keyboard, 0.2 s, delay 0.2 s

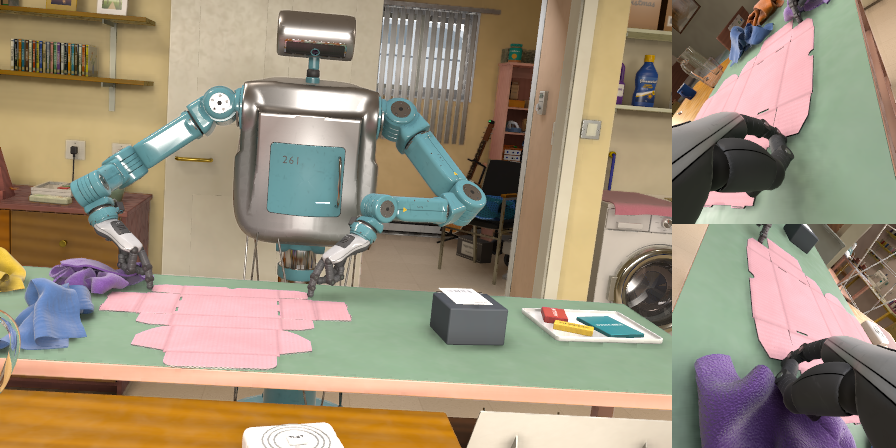R -437 448 1534, 0 100 0, 85 0 -52, 0, tips 32 78 94, 28 107 123, 6 40 64. L 31 450 1579, 0 100 0, 77 0 64, 0, tips 32 -78 94, 28 -106 123, 5 -40 64. Base. Camera 460, 1 18 98, 100 -8 0

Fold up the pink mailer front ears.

R> d6 r14 w1 L> a6 r14 index 0 -1 -1
